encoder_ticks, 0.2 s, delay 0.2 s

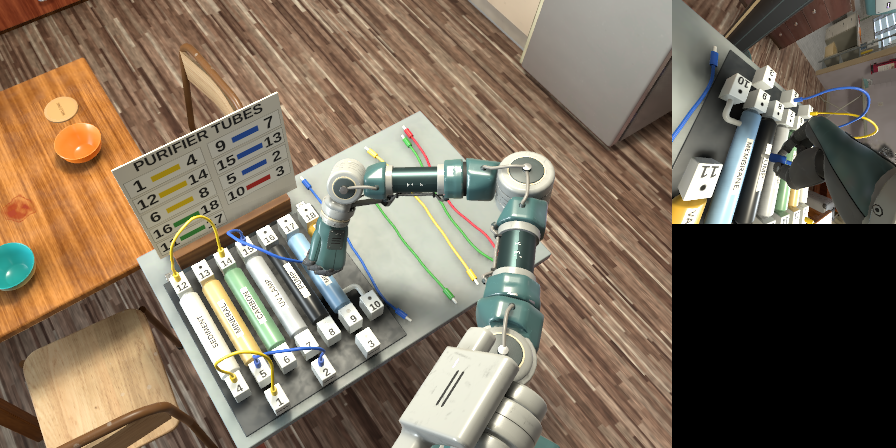R joints 84 79 -93 104 -60 68 59, 456 -290 927, 45 12 -89, -58 79 -19, 0, tips 15 36 124, 17 57 125, 6 45 62, -10 43 56, -22 42 51. Torso joints 688. Base. Camera 132 190 2092, 25 -43 -87, -87 -49 -1
3002,2951,987,3228,1365,2825,2715,0,15,36,124,17,57,125,6,45,62,-10,43,56,-22,42,51,688,0,0,2048

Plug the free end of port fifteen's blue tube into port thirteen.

2984,2926,993,3281,1272,2582,2751,0,23,75,102,24,22,104,6,45,62,-10,43,55,-22,42,50,689,0,0,2048
